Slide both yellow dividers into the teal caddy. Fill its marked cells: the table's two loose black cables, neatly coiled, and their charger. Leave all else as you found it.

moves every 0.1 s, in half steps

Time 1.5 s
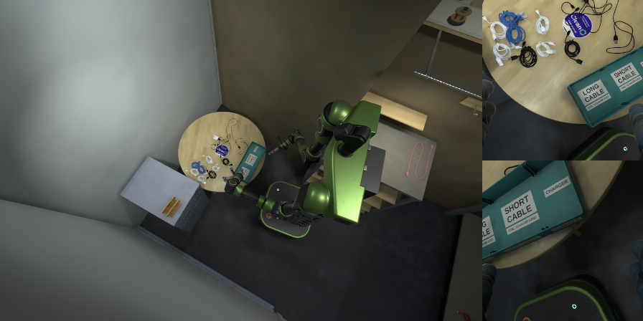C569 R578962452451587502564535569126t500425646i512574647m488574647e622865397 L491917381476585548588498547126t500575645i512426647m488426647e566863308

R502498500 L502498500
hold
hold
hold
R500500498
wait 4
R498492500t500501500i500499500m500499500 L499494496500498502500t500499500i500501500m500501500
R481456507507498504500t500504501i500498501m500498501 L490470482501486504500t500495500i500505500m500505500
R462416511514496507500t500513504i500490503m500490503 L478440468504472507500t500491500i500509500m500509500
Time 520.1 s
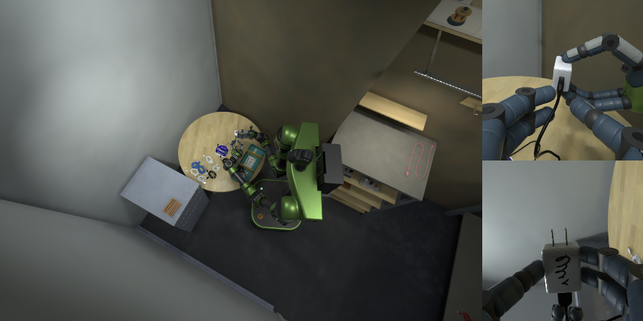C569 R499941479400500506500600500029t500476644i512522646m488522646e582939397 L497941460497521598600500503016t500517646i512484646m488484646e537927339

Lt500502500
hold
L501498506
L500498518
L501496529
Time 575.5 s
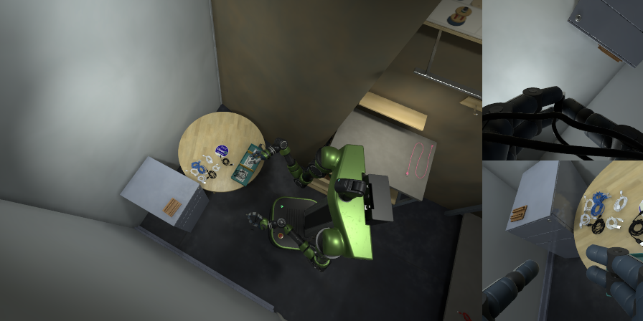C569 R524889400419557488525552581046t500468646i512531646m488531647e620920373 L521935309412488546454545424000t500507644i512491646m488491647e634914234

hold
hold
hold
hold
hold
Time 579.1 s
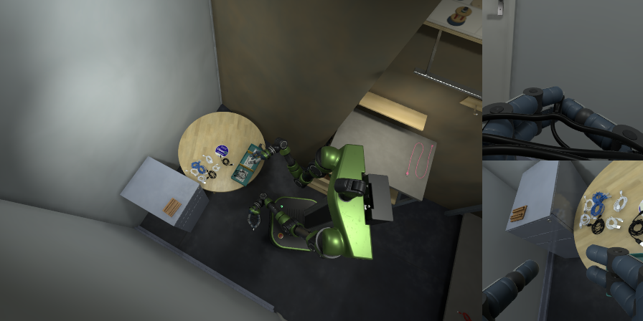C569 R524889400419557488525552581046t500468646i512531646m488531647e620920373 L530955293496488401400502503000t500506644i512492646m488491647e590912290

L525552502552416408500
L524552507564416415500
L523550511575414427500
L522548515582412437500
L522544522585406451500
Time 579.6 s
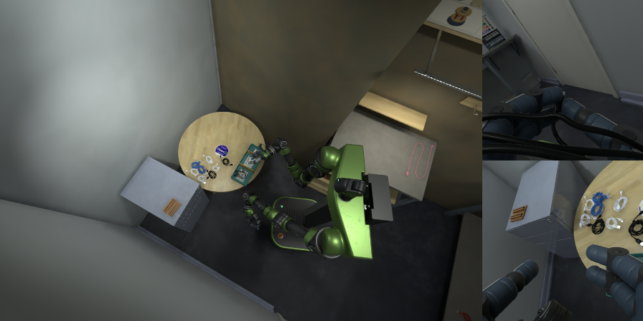C569 R524889400419557488525552581046t500468646i512531646m488531647e620920373 L536967295555514418433566466000t500506644i512492646m488491647e571902296

L520538524585398459500
L515526529577388469500
L512514532568382474500
L506500535556376475500
L500486535549372474500
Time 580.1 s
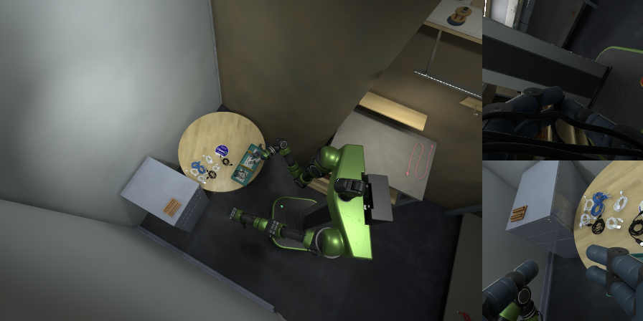C569 R524889400419557488525552581046t500468646i512531646m488531647e620920373 L541972302596522483474593474000t500506644i512492646m488491647e558900282

L493472532545372471500
L487462530545374471500
L483452525547376474500
L478444522547376483500
L475436516545376498500
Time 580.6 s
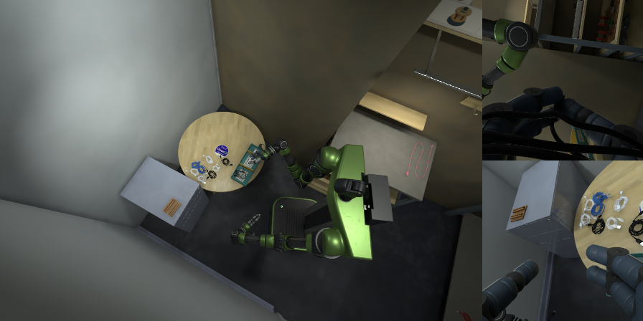C569 R524889400419557488525552581046t500468646i512531646m488531647e620920373 L537964312567492574507600504000t500506644i512492646m488491647e576913262

L474430512538374512500
L473428506521374528500
L472426503503376538500
L472428496478380544500
L473432492461388542500
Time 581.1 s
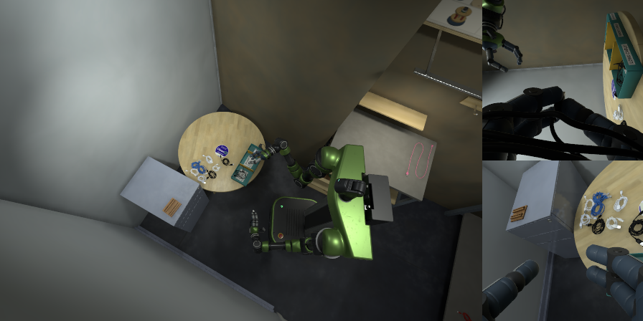C569 R524889400419557488525552581046t500468646i512531646m488531647e620920373 L529950315490487599476597510000t500506644i512492646m488491647e622920258

L480440486455404535500
L484446485460424530500
L489454486467438526500
L491462488473448525500
L493468489478454528500
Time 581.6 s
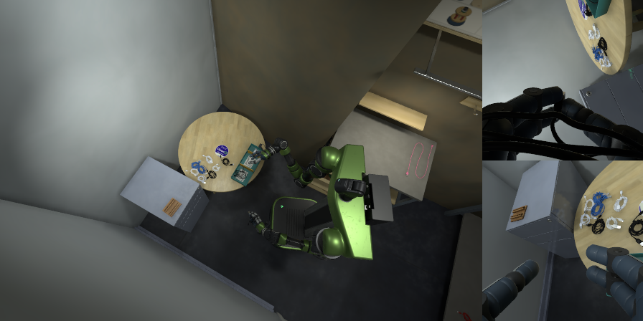C569 R524889400419557488525552581046t500468646i512531646m488531647e620920373 L524942312443506582464587468000t500506644i512492646m488491647e645913248

L494472491483460531500
L494476491484464535500
L494480491482466537500
L494484491473466543500
L496486491462462550500
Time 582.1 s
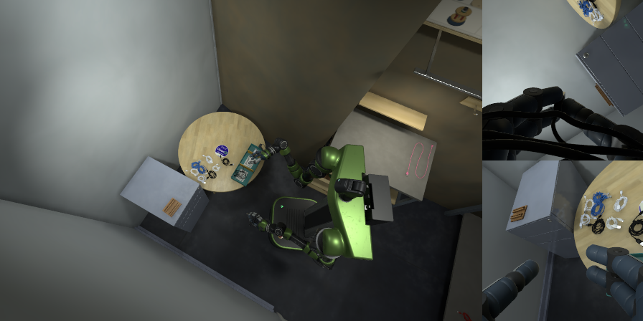C569 R524889400419557488525552581046t500468646i512531646m488531647e620920373 L522938310420500560457570443000t500506644i512492646m488491647e643912236

L496484491457462553500
L499484494468470540500
L499488496485484524500
L500492498496494509500
Lt500484492i500513494m500516493
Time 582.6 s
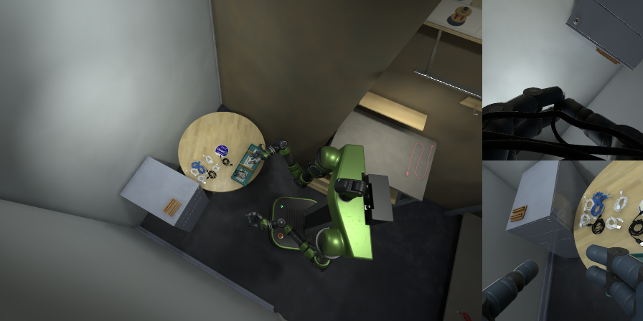C569 R524889400419557488525552581046t500468646i512531646m488531647e620920373 L521935308412490546454545423000t500506644i512492646m488491647e634914234

Lt500485493i500512495m500515494
L502500500m500515493
L502500500
hold
hold
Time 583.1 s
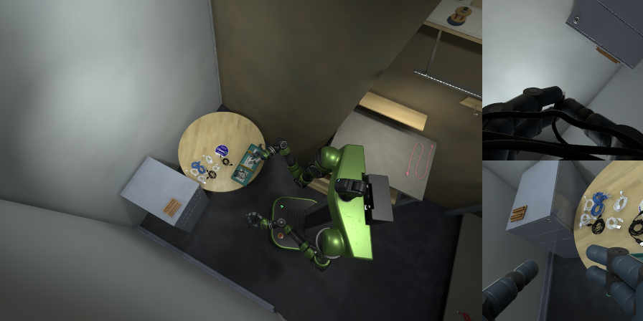C569 R524889400419557488525552581046t500468646i512531646m488531647e620920373 L521935308412490546455545423000t500507644i512491646m488491647e634914234

L502504518487502507500
L504510536475504516500
L504514550464506523500
L505516554463508525500
L505514556463508527500
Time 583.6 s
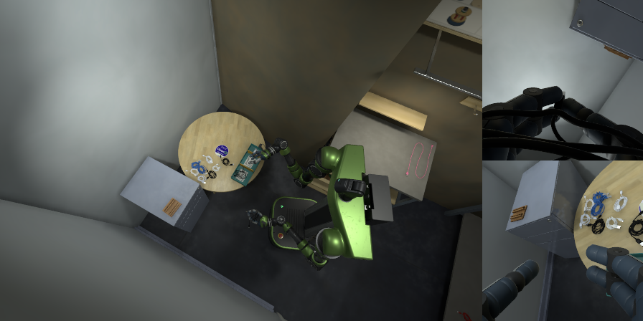C569 R524889400419557488525552581046t500468646i512531646m488531647e620920373 L521937314414489549450530419000t500507644i512491646m488491647e629916236

L507516556463510527500
L507514556463508525500
L505516554461508526500
L505514556461508526500
L505516554463510525500
